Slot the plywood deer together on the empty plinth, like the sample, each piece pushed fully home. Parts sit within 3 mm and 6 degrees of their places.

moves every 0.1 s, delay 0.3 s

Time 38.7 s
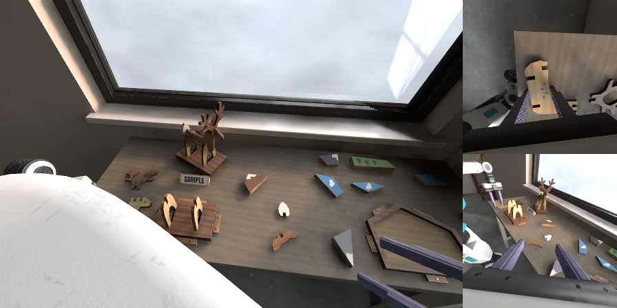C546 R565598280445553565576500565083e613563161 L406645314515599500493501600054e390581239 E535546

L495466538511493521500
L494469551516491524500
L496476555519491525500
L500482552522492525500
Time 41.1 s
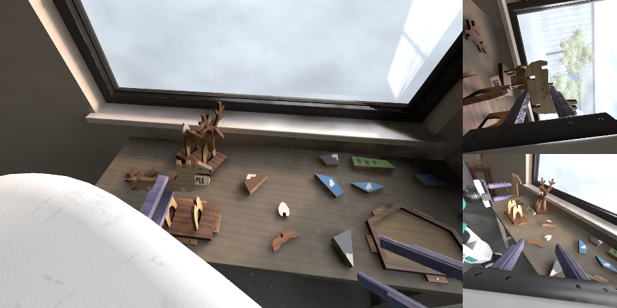C546 R565598280445553565576500565083e613563162 L462599321519494598501400493054e380573258 E535546

L500506501
hold
hold
hold
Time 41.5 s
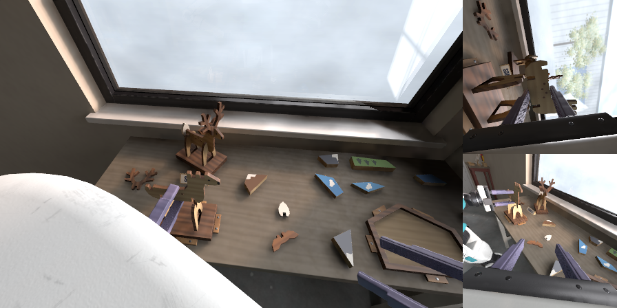C546 R565598280445553565576500565083e613563162 L465607321526501597500400501054e380573261 E535546

hold
L499502501
L499504501500501500500
L500507500
L501510499499500500500
L502510499
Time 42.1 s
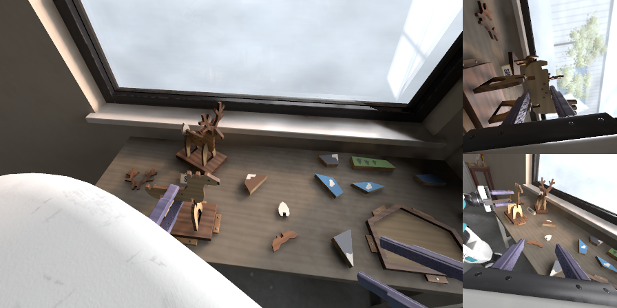C546 R565598280445553565576500565083e613563161 L465608321526501597500400501054e380574261 E535546

L501511499498500501500
L499513499
L498513498
L499510498
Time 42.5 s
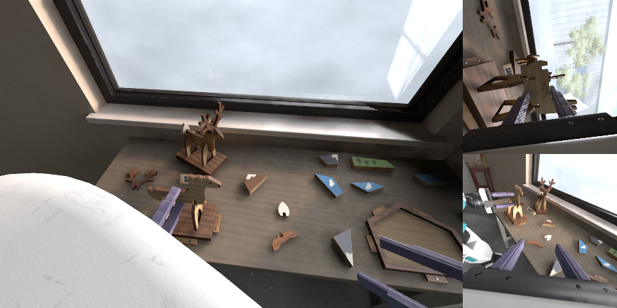C546 R565598280445553565576500565083e612563162 L465610321526500597500400500054e381575261 E535546

L499509498
L499508499
hold
hold
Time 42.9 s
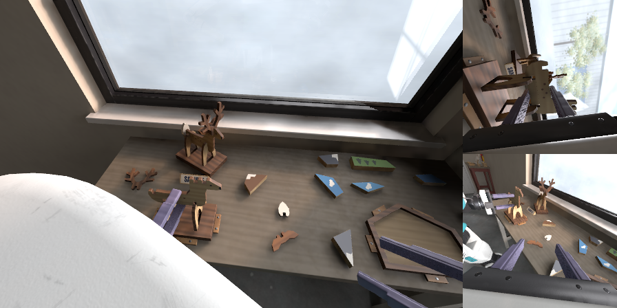C546 R565598280445553565576500565083e612563162 L465612321527500596500400500054e382576260 E535546

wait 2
L500508498497501501500
L500509498497502501500
L500510498
L500510498
L499509498
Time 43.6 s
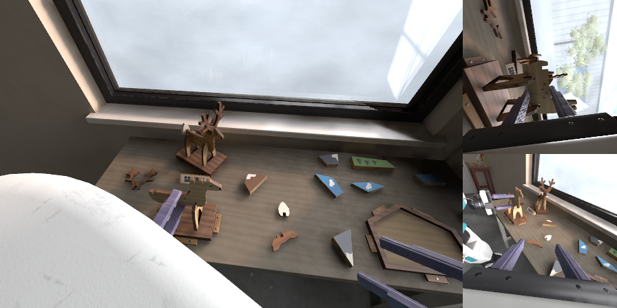C546 R565598280445553565576500565083e612563162 L466613321527501596500400500054e382576260 E535546

L499510499
L499511499
L499511498
L498513499
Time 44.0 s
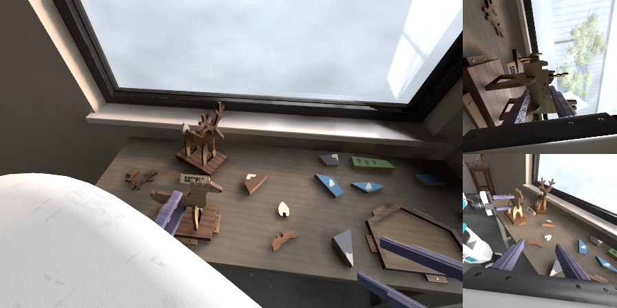C546 R565598280445553565576500565083e612563162 L466614321528500596500400500054e382576260 E535546

L498514499
hold
hold
hold
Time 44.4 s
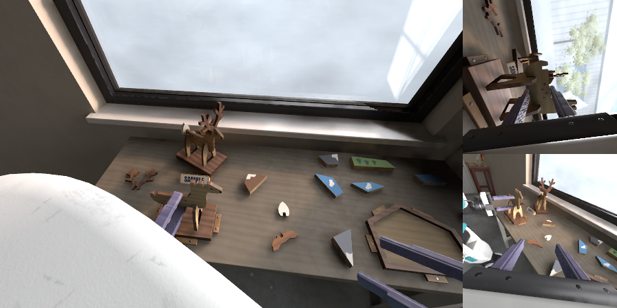C546 R565598280445553565576500565083e612563162 L466615321528499596499400499054e382577260 E535546

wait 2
L500508500496499501500
L501503501497499501500
L501502501
hold
L502503500499501500500
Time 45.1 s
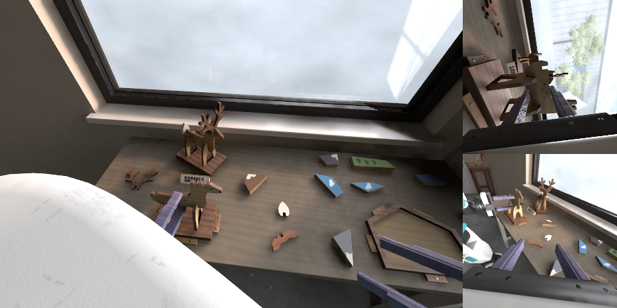C546 R565598280445553565576500565083e612563162 L466615321528499596499400499054e383577260 E535546

L501504500
L501505500498501501500
L501506500
L501508500
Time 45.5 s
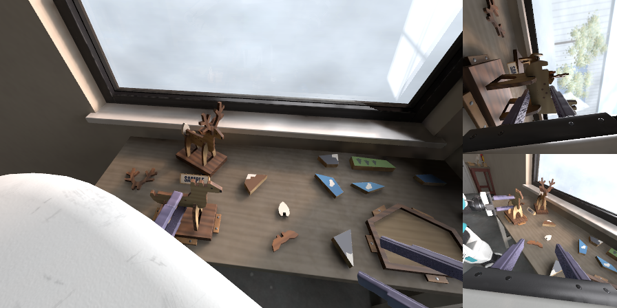C546 R565598280445553565576500565083e613563162 L466615321527500596500400500054e383577260 E535546

L501510500
L501511500
L501513500
hold
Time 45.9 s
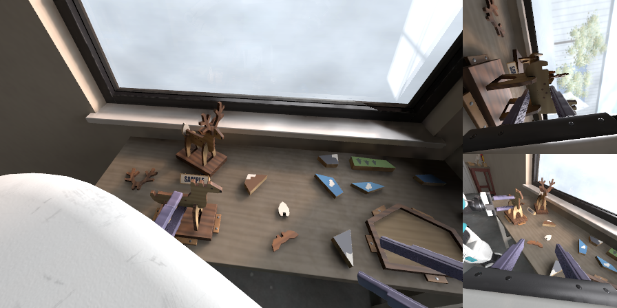C546 R565598280445553565576500565083e613563162 L466615321527500596500400500054e383577260 E535546

hold
hold
hold
hold
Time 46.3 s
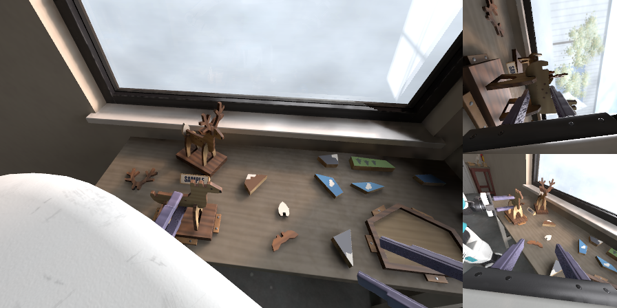C546 R565598280445553565576500565083e613563162 L466615321527498596498400499054e383578260 E535546

L501507501496501502500
L502503501497501501500
L501500501
L501500501
L501501501
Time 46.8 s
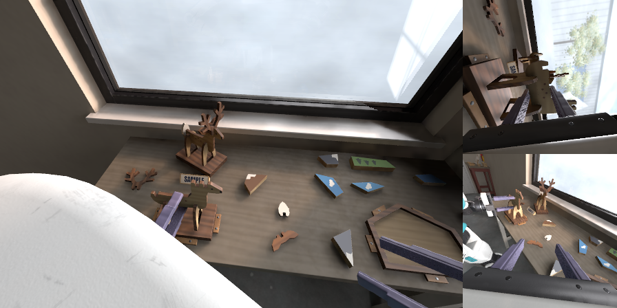C546 R565598280445553565576500565083e613563162 L466615321528500596499400500054e383577260 E535546

L501503500498501501500
L501504500
hold
L501506500
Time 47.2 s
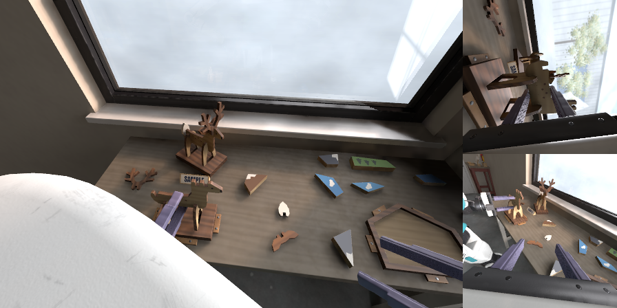C546 R565597280445553565576500565083e613563162 L466615321528500596499400501054e383577260 E535546

L501507500
L501509500498500501500
L500510500
hold
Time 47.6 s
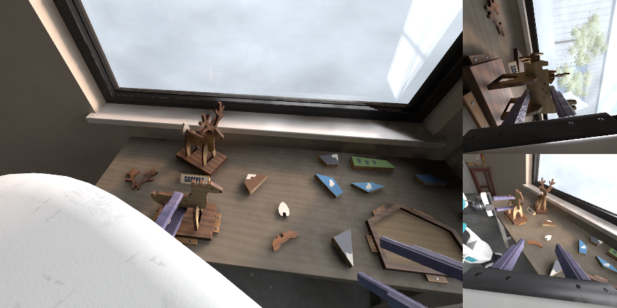C546 R565598280445553565576500565083e613563162 L466616321528500596499400501054e383577260 E535546

hold
hold
L497511500498500500500
L494515499
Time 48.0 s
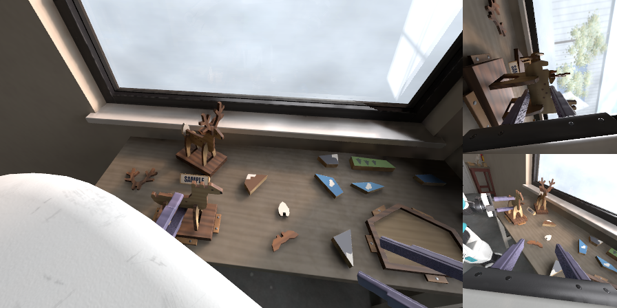C546 R565598280445553565576500565083e613563162 L466617321528500596499400500054e383578260 E535546

L495517499497500500500
L495518499495499501500
L496514499
hold
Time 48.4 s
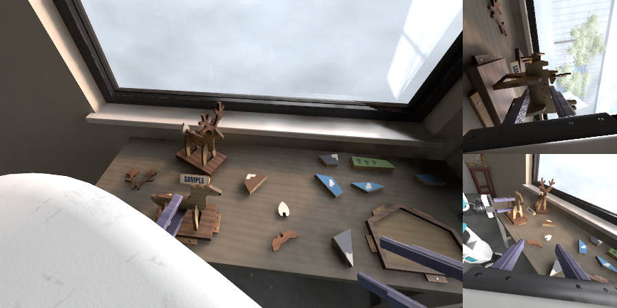C546 R565598280445553565576500565083e612563162 L465619321528499596498400500054e383578260 E535546

L497508499497500502500
L497505500498500501500
L498504500
L498504500499499501500
hold
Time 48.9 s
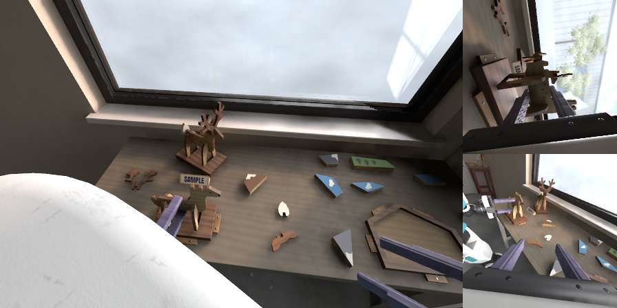C546 R565598280445553565576500565083e612563162 L465620321529500596498400500054e383578260 E535546

hold
L498502500499499501514
L498501501
L498500501500499501500
hold
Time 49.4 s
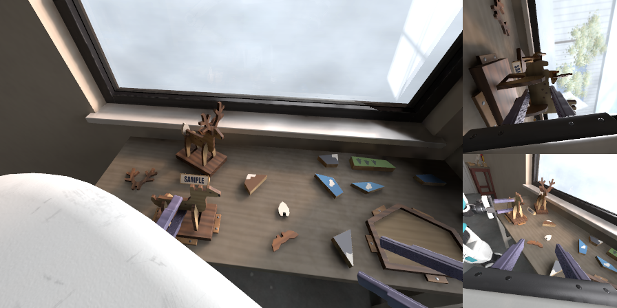C546 R565598280445553565576500565083e612563162 L465620321529499596498400500054e383578260 E535546

hold
hold
hold
hold
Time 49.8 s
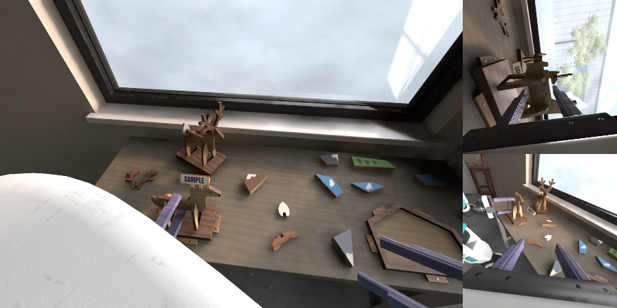C546 R565598280445553565576500565083e613563161 L465620321528500596498400500068e383578260 E535546

L498501490
L496500479
L496499467500502501500
L499498460499505503500
L518495464498515509500
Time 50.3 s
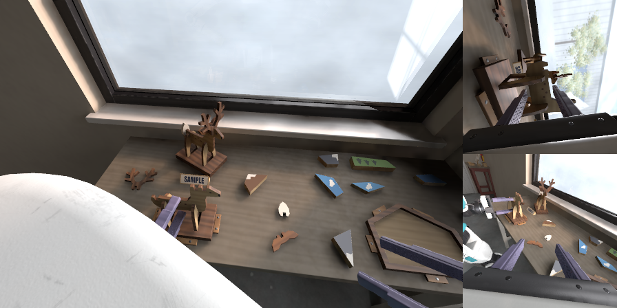C546 R565598280445553565576500565083e613563161 L464620318528500596498400500068e383578259 E535546

L539492475497525515500
L553497491498529517500
L560503504501527517500
L563504513504524517500e508510531
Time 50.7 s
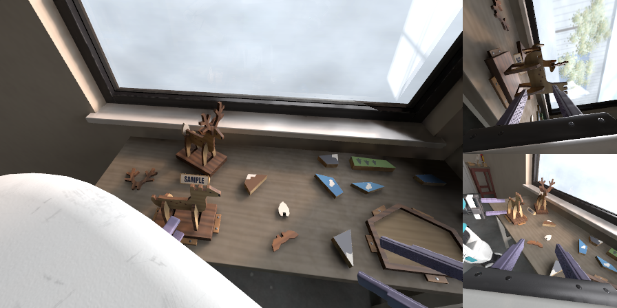C546 R565598280445553565576500565083e613563162 L469618303543506590509400502068e381573256 E535546

L562503516507523516500
L559500513510522515500
L556496508511520514500
L554493502512518513500
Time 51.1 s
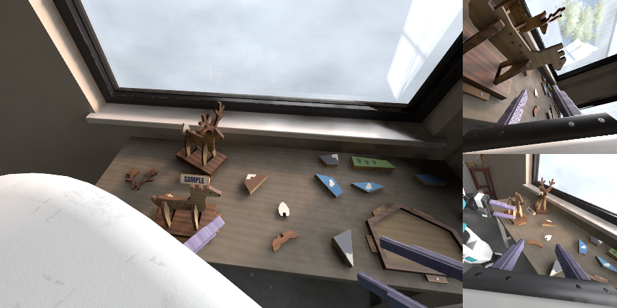C546 R565598280445553565576500565083e613563162 L495619305570519569533406492068e380572269 E535546

L552492499512517511500
L550493501509516510500e532520539
L548494504505514510500e537514549
L542496508500510510500e539508550
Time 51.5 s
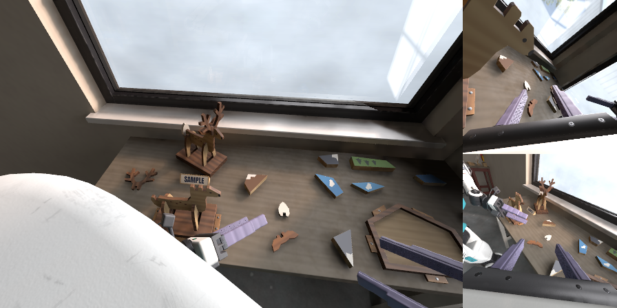C546 R565598280445553565576500565083e613563162 L519618308582524551546418465068e388583277 E535546

L535500510495507511500e540502547
L528505512491505514500
L521509513489503517500
L514514514487501520500
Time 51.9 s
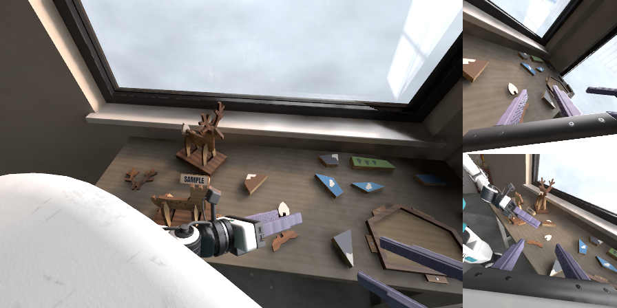C546 R565598280445553565576500565083e613563161 L538616310586535538550427453068e404590295 E535546

L508516515486500522500
L503517516484499525500
L499517516483497527500
L497515516481495529500
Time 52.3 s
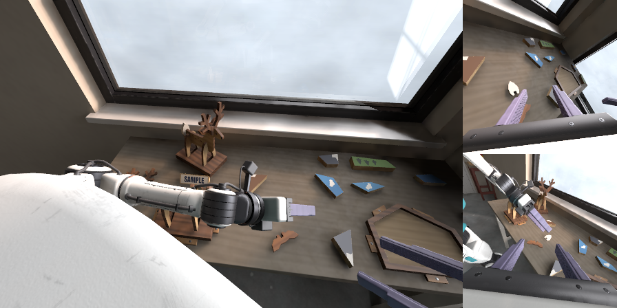C546 R565598280445553565576500565083e613563161 L546619315576558528565434461068e422587313 E535546

L495513514480495529500
L494510510481495528500
L494509507484495525500
L495508505487496520500
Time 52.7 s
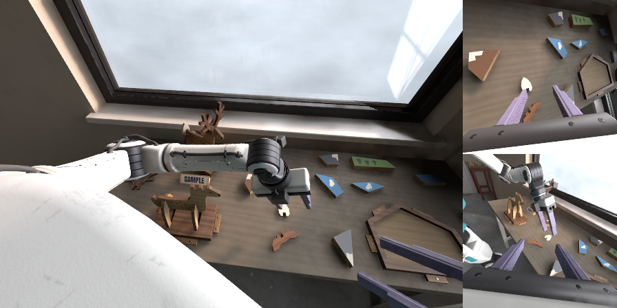C546 R565598280445553565576500565083e613563161 L546627324540591509591462481068e442580325 E535546

L495507503491497515500
L496505502495498510500
L497503502497499506500
hold
